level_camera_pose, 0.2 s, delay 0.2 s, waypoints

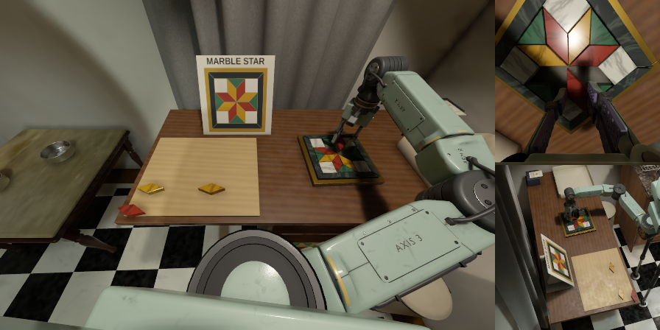R 363 437 464, 0 100 0, -74 0 68, 34. Base. Camera 1303, 0 79 61, 100 0 0
R591609366500600500426500568034 B500500500

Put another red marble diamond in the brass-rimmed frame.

R591612366500600500427500568000
